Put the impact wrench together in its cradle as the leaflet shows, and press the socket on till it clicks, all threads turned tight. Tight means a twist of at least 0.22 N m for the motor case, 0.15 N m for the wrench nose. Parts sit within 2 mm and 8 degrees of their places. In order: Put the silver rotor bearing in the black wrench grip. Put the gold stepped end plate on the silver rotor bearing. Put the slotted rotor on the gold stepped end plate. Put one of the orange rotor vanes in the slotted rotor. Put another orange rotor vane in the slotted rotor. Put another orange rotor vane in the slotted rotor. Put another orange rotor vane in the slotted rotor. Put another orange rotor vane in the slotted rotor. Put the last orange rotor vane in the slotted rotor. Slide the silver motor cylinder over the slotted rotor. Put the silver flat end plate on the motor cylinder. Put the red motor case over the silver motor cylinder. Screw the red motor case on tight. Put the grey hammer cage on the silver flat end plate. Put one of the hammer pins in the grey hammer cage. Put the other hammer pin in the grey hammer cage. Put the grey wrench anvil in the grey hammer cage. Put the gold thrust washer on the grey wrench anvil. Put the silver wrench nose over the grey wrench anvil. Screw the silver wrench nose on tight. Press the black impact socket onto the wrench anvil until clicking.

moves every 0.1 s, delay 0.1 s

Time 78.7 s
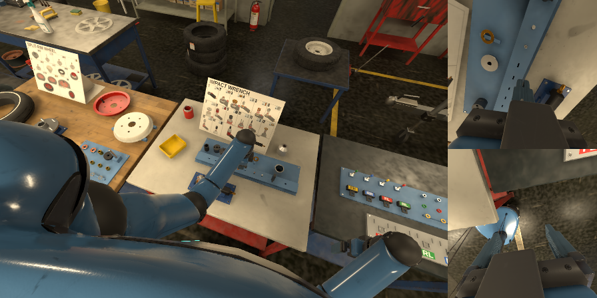C556 R614690266500600500594500466094e552653223 L520700359501600500494500400002e476648291

L444491487500466501500
L444492488499467501500
L450493489499470501500
L458493491500474501500
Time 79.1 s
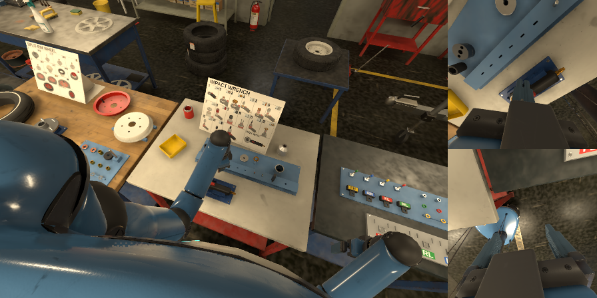C556 R614689266500600500594500466094e553653223 L498696354501600500537500407002e467651283

L470494494500481501500
L481497496499488501500
L491501498499494501500
L498504500
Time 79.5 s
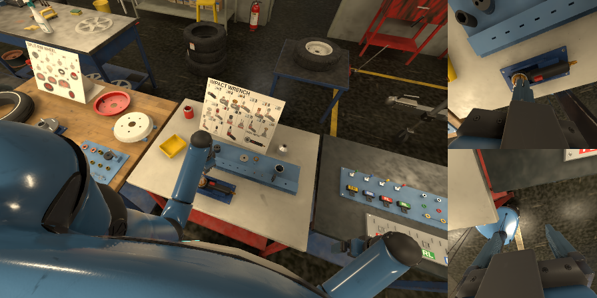C556 R614689266500600500594500466094e553653223 L483693351500600500563500422002e463653277

L501505501
L502504502
hold
hold
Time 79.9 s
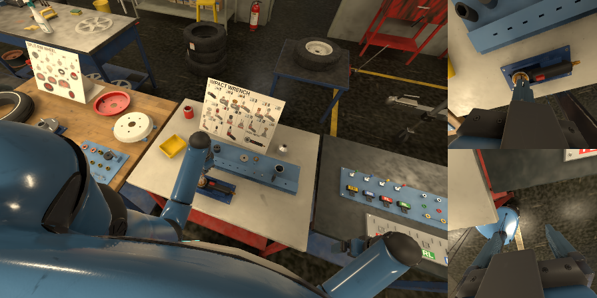C556 R614689266500600500594500466094e552653223 L483694350500600500564500424002e463653276

hold
L500501500
L499502498
L499503498
L500504499
